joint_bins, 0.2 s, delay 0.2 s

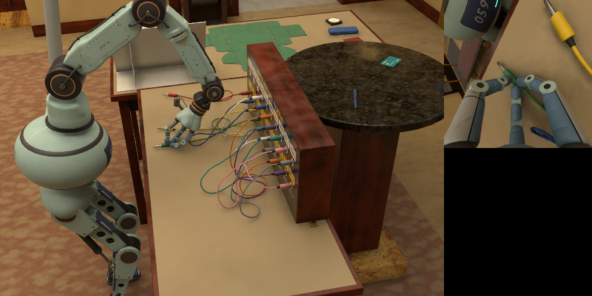R joints 8 41 107 -6 64 -6, 297 -75 12, -63 -3 -78, 78 3 -63, 8, tips 0 -20 148, 9 0 144, -8 0 145. Torso joints 278. Base. Camera 234 -1628 1085, 12 80 -58, 98 -18 -4

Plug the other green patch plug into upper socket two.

126 118 129 126 137 123 0 128 128 128 128 128 128 128 128 128 128 128 128 128
